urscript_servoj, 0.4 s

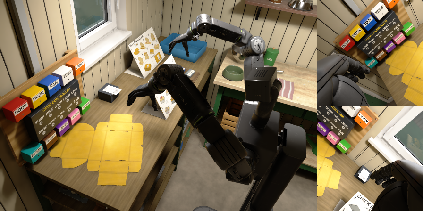R joints 162 38 -134 82 -59 76 -151, 506 -257 564, 0 0 -100, 100 0 0, 81, tips 13 -10 103, 18 89 104, 3 90 105, -11 90 102, -24 88 86. L joints -13 144 45 86 124 -76 34, 482 216 575, 0 0 -100, -100 0 0, 81, tips 13 10 103, 18 -89 104, 3 -90 105, -11 -90 102, -24 -88 86. Torso joints 795. Base. Camera 166 912 1210, 26 -72 -64, -92 -39 6
servoj([2.8313, 0.6648, -2.3418, 1.4363, -1.0381, 1.3187, -2.6276]) # right
rq_move(0) # right
set_thumb([0.013, -0.010, 0.103]) # right
set_index([0.018, 0.089, 0.104]) # right
set_middle([0.003, 0.090, 0.105]) # right
set_ring([-0.011, 0.090, 0.102]) # right
set_little([-0.024, 0.088, 0.086]) # right
servoj([-0.2342, 2.5185, 0.7848, 1.5084, 2.1564, -1.3186, 0.5869]) # left
rq_move(0) # left
set_thumb([0.013, 0.010, 0.103]) # left
set_index([0.018, -0.089, 0.104]) # left
set_middle([0.003, -0.090, 0.105]) # left
set_ring([-0.011, -0.090, 0.102]) # left
set_little([-0.024, -0.088, 0.086]) # left
set_torso([0.795])
set_base([0.000, 0.000, 0.0000])

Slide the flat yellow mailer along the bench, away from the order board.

servoj([2.8326, 0.6703, -2.3433, 1.4357, -1.0389, 1.3201, -2.6322]) # right
servoj([-0.2358, 2.5264, 0.7880, 1.5028, 2.1597, -1.3211, 0.5886]) # left
set_base([0.062, 0.089, -0.0838])
